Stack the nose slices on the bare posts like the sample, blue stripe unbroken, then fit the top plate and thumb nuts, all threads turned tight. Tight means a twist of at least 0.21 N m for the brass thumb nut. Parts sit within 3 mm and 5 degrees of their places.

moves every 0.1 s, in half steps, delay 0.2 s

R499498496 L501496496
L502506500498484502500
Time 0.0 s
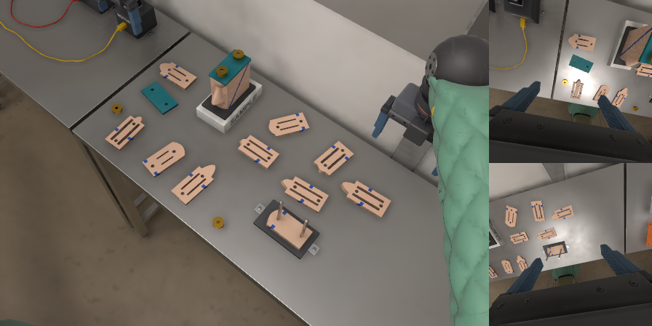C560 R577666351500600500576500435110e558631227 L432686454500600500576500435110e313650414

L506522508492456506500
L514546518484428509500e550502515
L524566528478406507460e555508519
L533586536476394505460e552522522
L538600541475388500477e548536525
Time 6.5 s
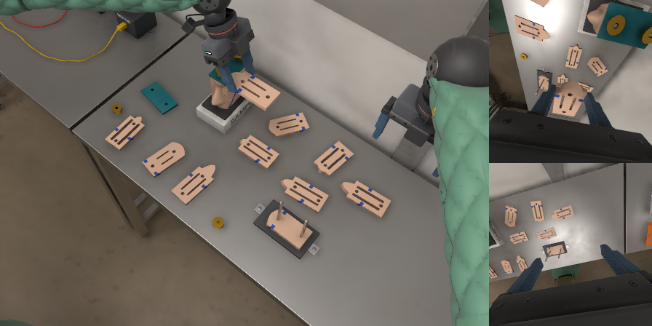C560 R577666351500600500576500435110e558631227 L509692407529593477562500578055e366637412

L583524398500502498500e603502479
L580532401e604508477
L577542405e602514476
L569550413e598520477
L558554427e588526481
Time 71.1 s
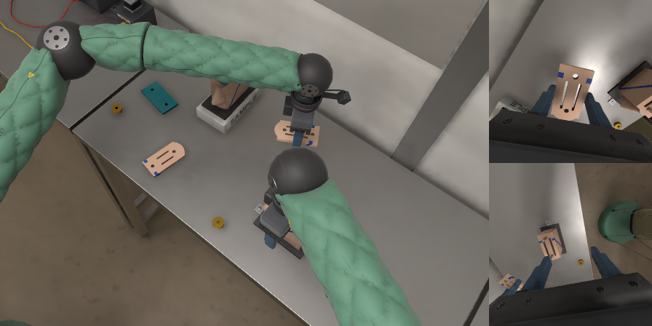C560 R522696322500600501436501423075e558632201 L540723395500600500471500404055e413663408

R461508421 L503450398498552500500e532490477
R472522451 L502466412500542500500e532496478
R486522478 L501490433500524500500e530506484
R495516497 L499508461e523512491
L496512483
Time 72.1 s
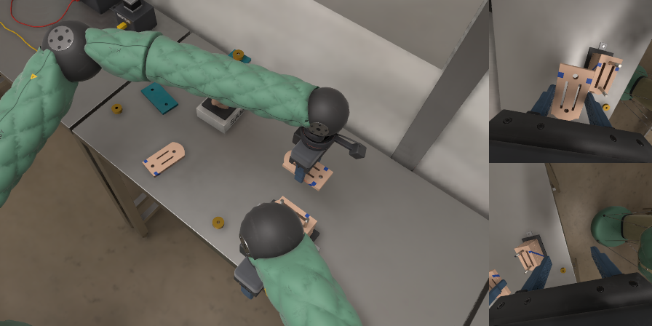C560 R514698305500600500436500423075e558637187 L541715369500600500436500423055e419659404

hold
hold
hold
L486496470498500498500
L475496439497502495500
L467498419497502495500e500500500
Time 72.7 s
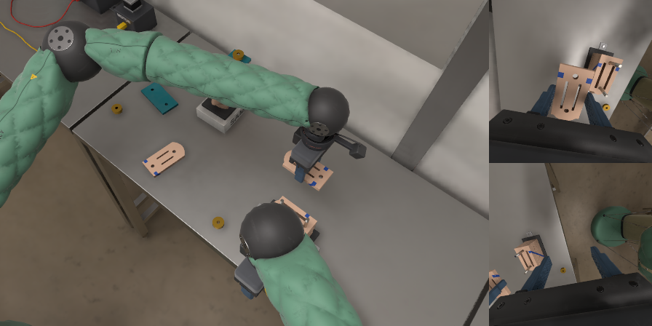C560 R514698305500600500436500423075e558637187 L541715367500600499437500423055e419659404

L466500414495500495500e502498498
L471512428e506508499
L479526448497500497500e510520502
L489530475
L494524492
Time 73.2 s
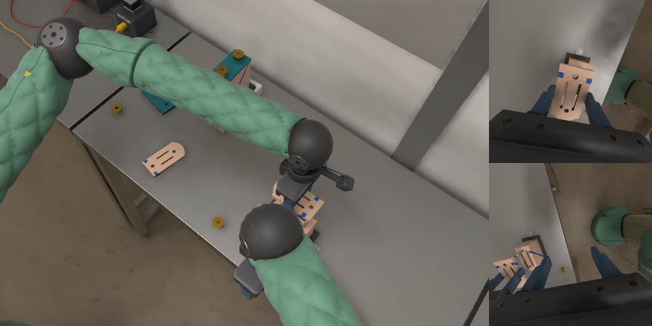C560 R514698304500600500436500423075e558637187 L534718349504600497436501423055e417658405

L496520499
L496520499
L496520499
L496518499
L498510502
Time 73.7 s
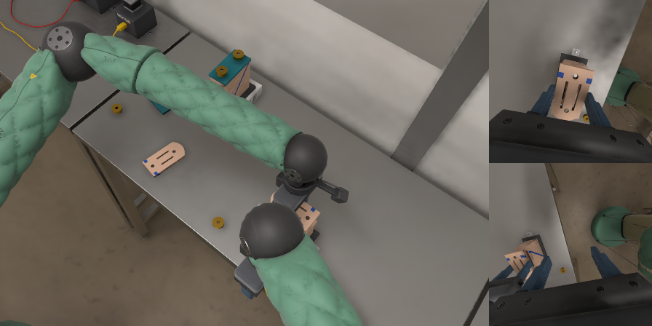C560 R514698305500600500436500423075e558637187 L534725348505600497436500423055e418662406

hold
hold
L496496499
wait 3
L496512499503500505500e519504490
L496526499508500510500
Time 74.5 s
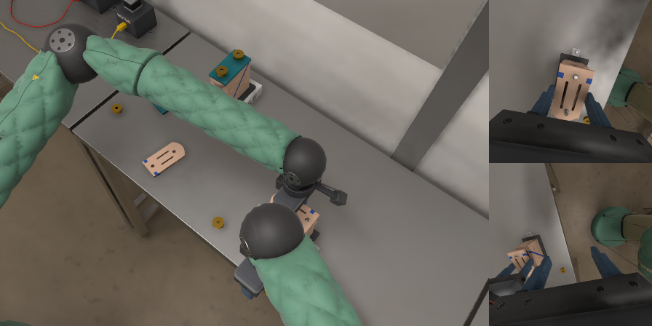C560 R514698305500600500436500423075e558637187 L534727348505600497436500423055e418663406

L496530501
L498520502502500502520
L496510501500500500500
hold
hold
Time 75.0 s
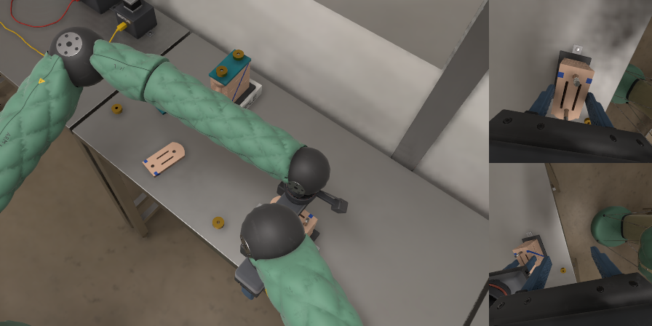C560 R514698305500600500436500423075e558637187 L533733348500600500436500423075e421664404

hold
hold
hold
hold
L490468510
R493498505502504500500 L476440523
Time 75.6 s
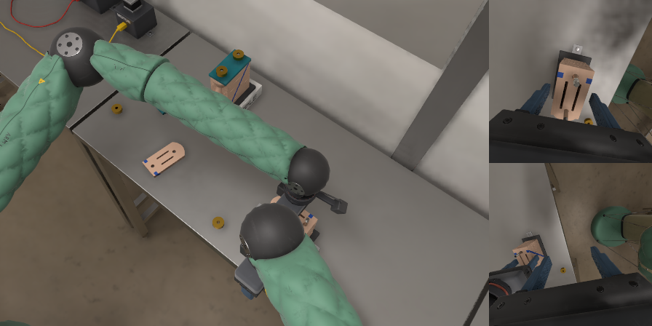C560 R514698305500600500436500423075e558637187 L533733348500600500436500423075e421664404

R474506525505524503500 L451426552503502503500e456470514
R451516552509548506500 L429432578506506508500e437468523
R430528582510568509500e486448589 L412444597510506510500e426474528
R417534602514578509500e475436609 L409460602510506510500e425486530
R414538608517576508500e466434621 L409474602510506510500e423492530
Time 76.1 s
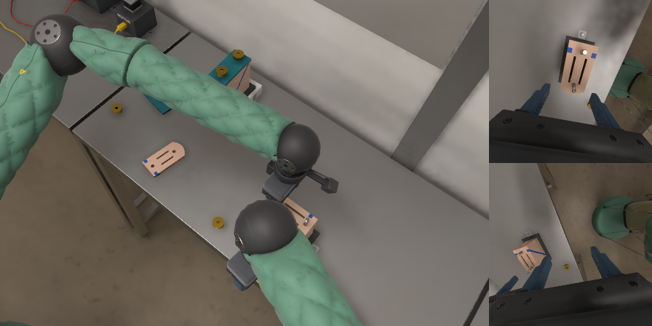C560 R508701312498600505420501440075e556630197 L523719360497600503434500425075e406656409

R414538608517572506500e454430631 L409480602510506510500e422496527
R414538606516566504500e439428642 L407484602510506510500e422500527
R414538606516562500500e443448651 L407490602510506510500e420506527
R415540604515560497500e467490661 L407496604510504510500e420510525
R420540599515556499500e479520661 L412502599508504510500e424512519
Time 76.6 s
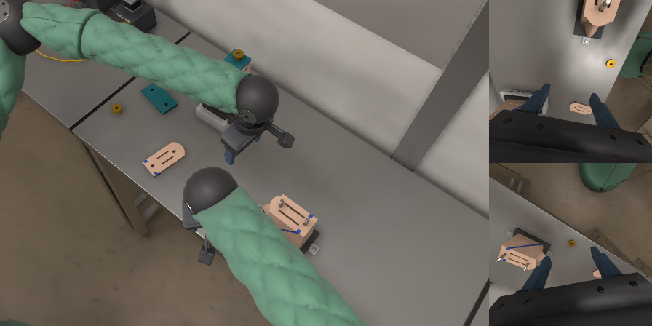C560 R486711340500598518400500500075e542611230 L500714387488599512430501429075e382653417

R424542600515556497500e485542665 L417506596508504510500e426516520
R424542600513558495500e463536670 L414510597510506509500e426518518
R422544597513560495500e451542671 L412516597510506509500e425522514
R423540593512558492500e425528659 L413520593510506509500e433522513
R423546593510552492500 L415528593510504509500e436528512
